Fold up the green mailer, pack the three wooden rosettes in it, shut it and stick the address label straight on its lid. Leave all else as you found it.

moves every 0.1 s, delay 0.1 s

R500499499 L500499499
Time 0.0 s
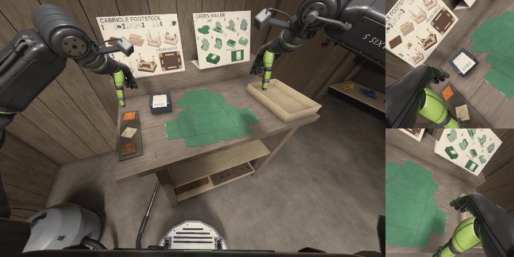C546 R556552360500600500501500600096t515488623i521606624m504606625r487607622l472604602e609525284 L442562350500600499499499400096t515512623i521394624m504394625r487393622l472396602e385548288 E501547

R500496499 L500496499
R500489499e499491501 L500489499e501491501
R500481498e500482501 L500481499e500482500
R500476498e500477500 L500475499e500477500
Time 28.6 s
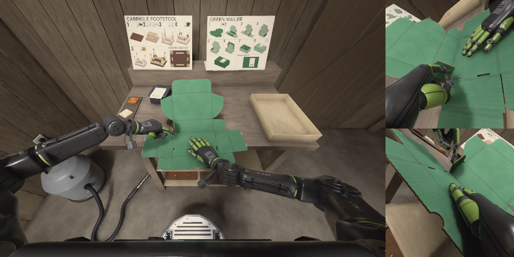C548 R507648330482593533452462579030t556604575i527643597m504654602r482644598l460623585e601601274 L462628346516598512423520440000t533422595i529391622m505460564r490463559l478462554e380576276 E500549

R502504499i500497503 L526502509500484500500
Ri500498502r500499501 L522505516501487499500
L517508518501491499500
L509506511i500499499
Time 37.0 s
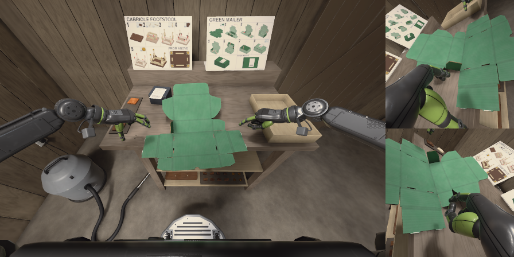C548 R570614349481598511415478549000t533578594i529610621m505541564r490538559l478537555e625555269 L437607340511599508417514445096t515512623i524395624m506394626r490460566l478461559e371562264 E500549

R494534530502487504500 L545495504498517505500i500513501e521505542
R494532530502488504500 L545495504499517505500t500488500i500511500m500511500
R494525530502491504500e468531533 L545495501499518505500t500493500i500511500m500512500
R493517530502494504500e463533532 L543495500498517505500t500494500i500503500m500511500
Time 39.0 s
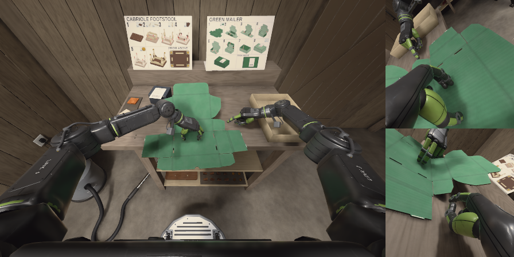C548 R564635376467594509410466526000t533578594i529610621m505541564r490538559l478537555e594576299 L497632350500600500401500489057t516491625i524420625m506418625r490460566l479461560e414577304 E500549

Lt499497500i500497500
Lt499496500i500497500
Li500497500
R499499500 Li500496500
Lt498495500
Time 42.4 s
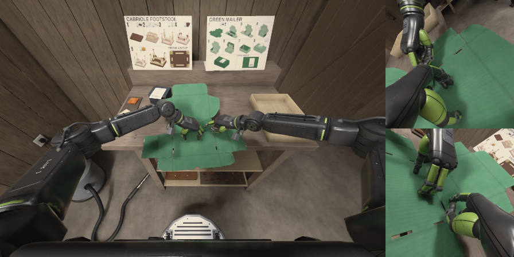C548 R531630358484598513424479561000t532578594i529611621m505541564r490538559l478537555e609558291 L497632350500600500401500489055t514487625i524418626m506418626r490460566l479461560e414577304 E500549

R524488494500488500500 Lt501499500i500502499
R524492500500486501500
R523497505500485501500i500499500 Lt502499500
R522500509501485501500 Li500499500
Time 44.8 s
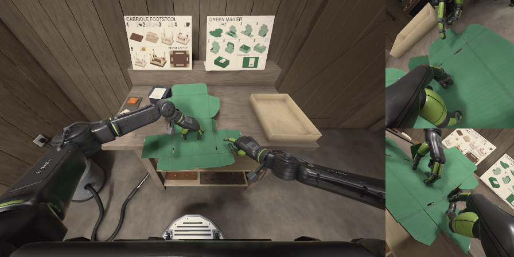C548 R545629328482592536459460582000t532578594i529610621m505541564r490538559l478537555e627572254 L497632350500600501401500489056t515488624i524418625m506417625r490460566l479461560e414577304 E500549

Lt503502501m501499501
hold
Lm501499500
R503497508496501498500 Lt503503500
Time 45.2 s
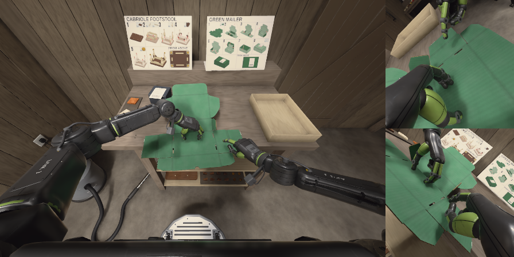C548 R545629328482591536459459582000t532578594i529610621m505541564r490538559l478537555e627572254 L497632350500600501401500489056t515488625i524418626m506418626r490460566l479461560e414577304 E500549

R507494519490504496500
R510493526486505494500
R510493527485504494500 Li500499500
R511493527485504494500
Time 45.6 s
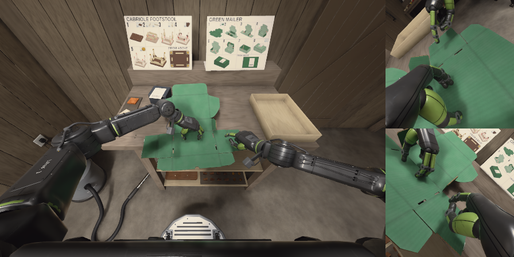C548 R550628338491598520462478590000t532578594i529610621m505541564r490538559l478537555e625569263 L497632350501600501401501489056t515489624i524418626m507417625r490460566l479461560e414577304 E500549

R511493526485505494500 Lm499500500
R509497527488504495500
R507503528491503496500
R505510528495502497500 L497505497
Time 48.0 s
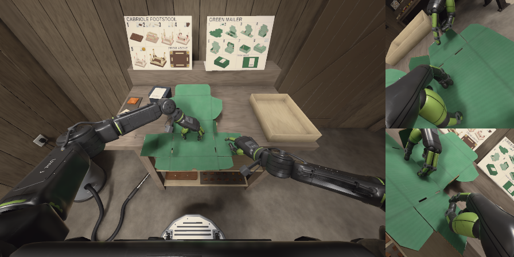C548 R545630326487593534467464587000t532578594i528609621m505541564r490538559l478537555e626575255 L498632350500600500400500499057t515490625i523418625m507418625r490460566l478461559e416578305 E500549

R491498488 Li501498500
Lt500498500
Li501498501m499500500
Lt499497500i500499501
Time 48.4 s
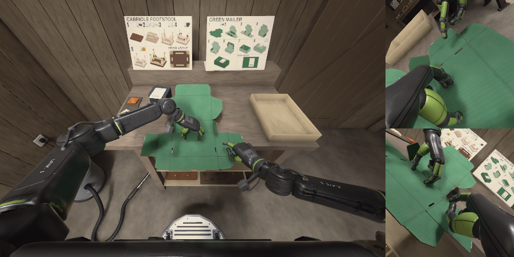C548 R543629323485591538467459585000t532578594i528609621m505541564r490538559l478537555e626576254 L498632350500600500400500499057t516490625i524418625m507418625r490460566l478461559e417578305 E500549

R499499501 L498507500 B499500501
R499499503 L499507503500501500500 B496498502
R499499505500501500500 L499507507 B492497503
R500499506 L499507508i499499500 B490497504
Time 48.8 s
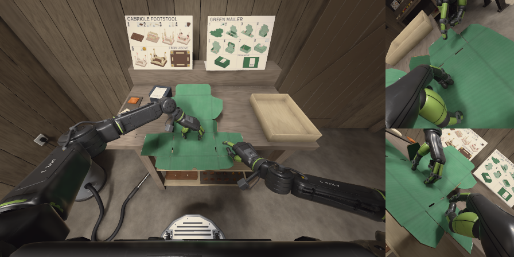C548 R543629325485591538468460586000t532578594i528609621m505541564r490538559l478537555e626577254 L498632352500600500400500500057t516489625i525418626m506418625r490460566l478461559e418578305 E500549

R500499506e498500506 L500507507501501500500 B490497505
R499499506500501500500e499499506 L499507505t498497500 B493497504
L499507503 B496498502
hold
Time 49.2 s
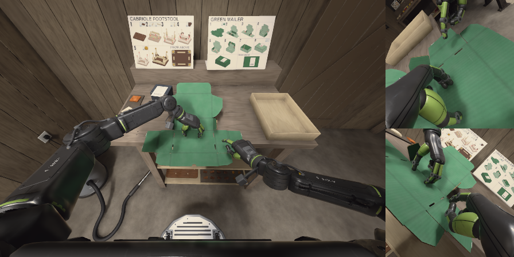C548 R543629328486591538469459586000t532578594i528609621m505541564r490538559l478537555e625577257 L498632355501600501400501501057t514490625i523418626m506418625r490460566l478461559e420578307 E500549

hold
R497501498501500500500 L499500500t499496500i500498500
R487507489506500502500 L499505500
R476514477512500504500 L500510500
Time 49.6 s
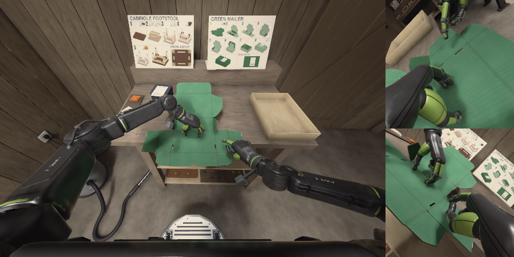C548 R541631325485590541469456584000t532578594i528609621m505541564r490538559l478537555e624580255 L498632355501600500400501501056t515488625i523417626m506418625r490460566l478461559e421578306 E500549

R472517469515500505500 Lt500499499
R473518467515500505500 L498510498t500498500
R476518465514500505500e484532480 L498510498t500498500i501499500
R479518462514500505500e484528480
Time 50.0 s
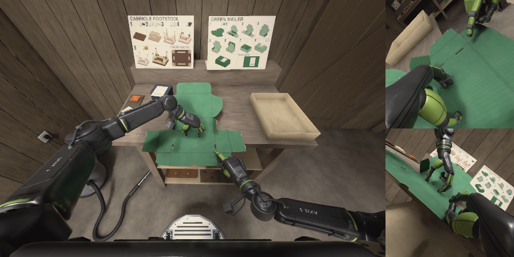C548 R530638312478577560474437573000t532578594i528609621m505541564r490538559l478537555e618595248 L499632356501600501400501501057t515489624i523417625m506418625r490460566l478461559e421578307 E500549

R480521465514500505500
R481525471514499504500
R482529484514499504500
R484530500513499505500
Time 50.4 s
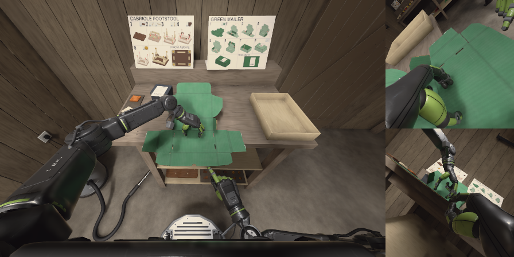C548 R521649301473561574479421557000t532578594i528609621m505541564r490538559l478537555e609607241 L498632356501600501400501501057t515489624i524417625m506418625r490460566l478461559e421578307 E500549

R485520520509498503500 Li501500500
R487505534504497501500
R492487524499497500500 Lt501497501
R498474507495499498500
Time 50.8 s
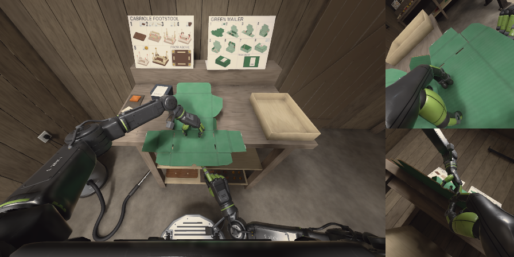C548 R516651310468554578480416550000t532578594i528609622m505541564r490538559l478537555e603612246 L499632356500600501400500501057t515489624i524417625m506418625r490460566l478461559e421578307 E500549

R501468502493500497500i501501500e516486503
R501467506491500496500
R502468513489499496500i500505498 Lt500497500
R502471519488497495500i500505498
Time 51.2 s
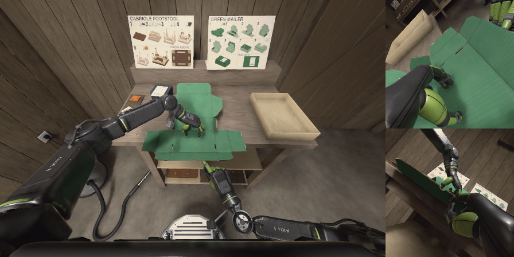C548 R517639313471566569475425561000t532578594i529604623m505541564r490538559l478537555e609606248 L498632356500600501400500501057t515489625i524418625m506418625r490460566l478461559e421578307 E500549

R503476523487495494500
R504481525487494494500
R504486526487493493500i500511496
R503491527486493493500i500513496 Lt503498500
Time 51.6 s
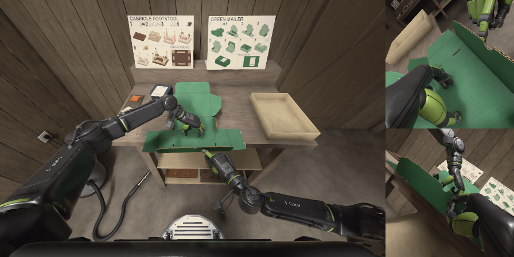C548 R518632321473581552462441571000t532578594i529602624m505541564r490538559l478537555e614596259 L498632356500600501400500501056t513488624i524417625m506418625r490460566l478461559e421578307 E500549

R503497527486494492500i499511496
R503501525487496492500i499512496 Lt504498500
R502502517491498495500i499510496 Li500501500
Lt505498501i500501501
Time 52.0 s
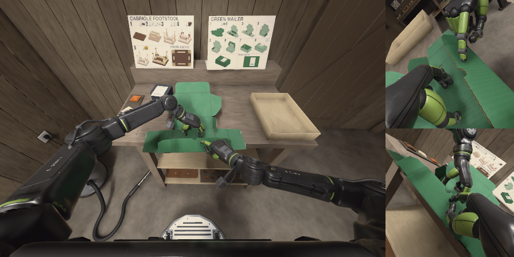C548 R519632329478591535451458577000t532578594i530615619m505541564r490538559l478537555e615588270 L499632356500600501400500501056t513488624i524417625m506418625r490460566l478461559e421578307 E500549

Ri498502499
hold
Lt505498500
Ri498499500 Lt506498500i499501500
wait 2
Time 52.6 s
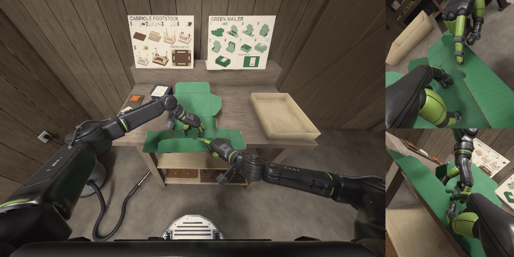C548 R519632330477591535451458577000t532578594i530616619m505541564r490538559l478537555e615588270 L499632356501600501400501502056t514488624i524417626m506418625r490460566l478461559e421578307 E500549

Ri497495502 Lt507498500
Ri497495503
Ri497494503
Ri497493503 Lt507499501
Ri497494503 Li500502500
Ri497494503
Ri497493503
Ri497492503 Lt507499500
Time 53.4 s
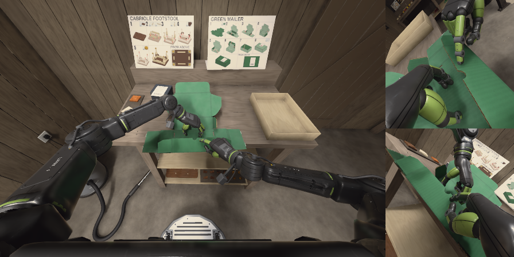C548 R519631330477591535451458576000t532578594i529614620m505541564r490538559l478537555e614588270 L499632356500600501400500501056t515489625i524418626m506418625r490460566l478461559e421578307 E500549

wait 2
Ri498493503 Li499501499
Ri498492503
hold
Ri498492502 Li500501500
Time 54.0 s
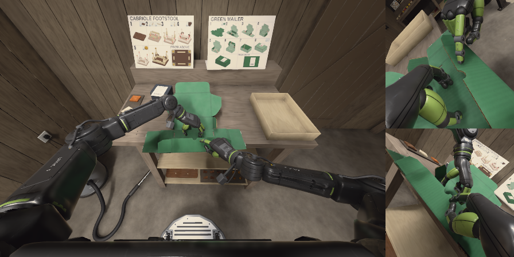C548 R519631330477591535451458576000t532578594i529611621m505541564r490538559l478537555e614588270 L499632356500600501400500501055t515488624i523418625m506418625r490460566l478461559e421578307 E500549

Ri498493502 Lt507499501
Ri498493502 Lm501500501
Ri498492502 Li500500501
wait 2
Ri498492503 Lt506500500i501499500
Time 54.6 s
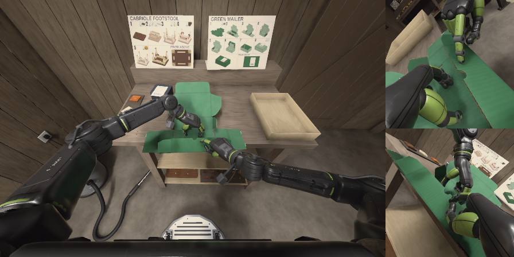C548 R519631330477591535451458576000t532578594i529609621m505541564r490538559l478537555e615588270 L499632356500600501400500501055t515488625i523419625m507418625r490460566l478461559e421578307 E500549

hold
hold
Ri498493502
Li500498501m499500500
Ri498494502
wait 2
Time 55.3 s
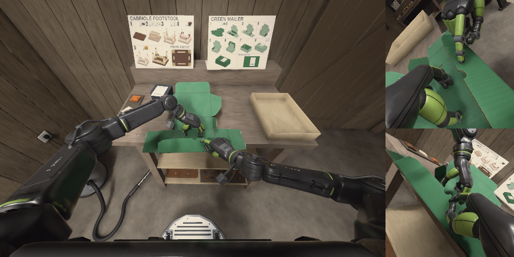C548 R519631330477591536451458576000t532578594i529609621m505541564r490538559l478537555e615588270 L499632356501600501400501501055t516488624i524419626m506418625r490460566l478461559e421578307 E500549

Lt505501501i500497500
hold
R502502499497501498500
R502495495492500495500e500486513
R502488488488500492500i499495502e501478519 Li501497499
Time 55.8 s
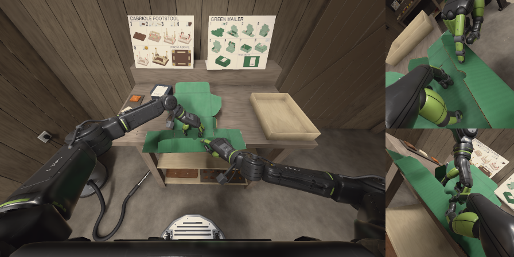C548 R520631329478592533451460577000t532578594i528608622m505541564r490538559l478537555e615585272 L499632356500600501400500501055t516488625i523419626m506418625r490460566l478461559e421578307 E500549

R501488479491500493500 Li501496499
R501493472495500496500 Lt504501500
R500500469i500501499 Lt504501500i500501500
R502504470i500504499 Lm501499500
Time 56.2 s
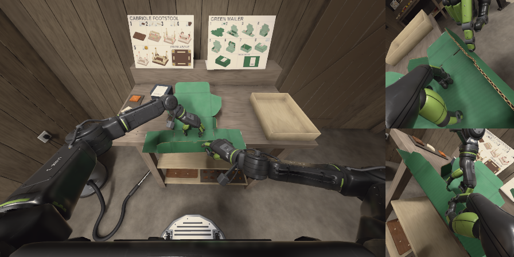C548 R521627319485596523448472581000t532578594i528604624m505541564r490538559l478537555e616582272 L499632356500600501400500501057t516489625i524415625m506418625r490460566l478461559e421577307 E500549

R515506474500498500500i501505498 Lt504501500
R530507479500497500500i501504498 Li499502500
R538508483500497500500
R540508485501498501500 Lt503501500i499503500
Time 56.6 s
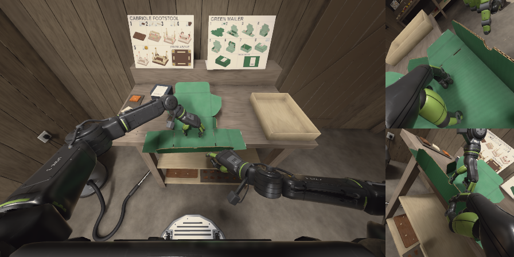C548 R529630309484596523446472579000t532578594i528609621m505541564r490538559l478537555e625575258 L499632356500600501400500501057t516489624i524416625m507418625r490460566l478461559e421578307 E500549

R540509487502499501500i500501500 Li500503501
R536509488502500501500 L496510497
R522505492 Lt504499501
hold
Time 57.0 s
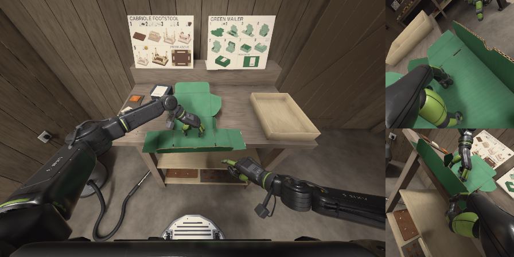C548 R546634304483595525445469578000t532578594i529610621m505541564r490538559l478537555e631563244 L499632356501600501400501501058t515490624i524417626m507417625r490460566l478461559e421578307 E500549

hold
Li500503500
hold
hold
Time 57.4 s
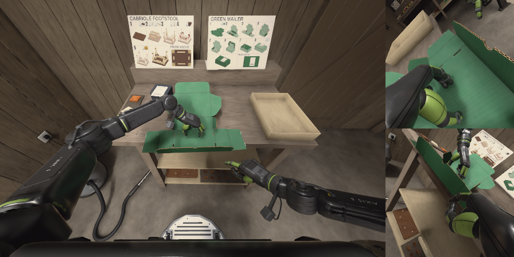C548 R546634303482595525445469578000t532578594i529610621m505541564r490538559l478537555e631562244 L499632356501600501400501501057t515489625i524417626m507417625r490460566l478461559e421578307 E500549

Rt500499502
Rt499485515i499499501m500498512 Lt504499500
Rt494456530i497497502m500508538r500501501 Li500504500
Rt489429528i496496503m500541556r500502505l500501502
Rt486429513i496497502m503564545r500501505l501501503
Rt488452500i498498501m502555521r500501505l501501504 Lt503498500
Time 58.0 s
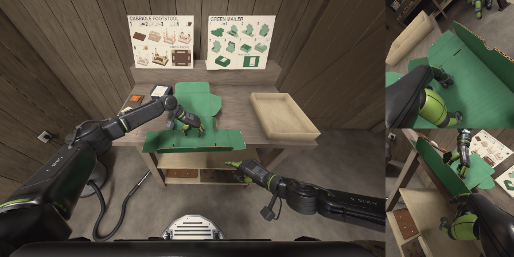C548 R546634303482595525445469578046t525523627i525608623m507561616r490539562l478538556e631562244 L499632356501600501400501501057t515490624i524417626m507417625r490460566l478461559e421578307 E500549

Rt492476496m499528503r500501503 Li500504499
Rm499510500r500501501
Rt499497499m499504499r500501501l500501501
hold
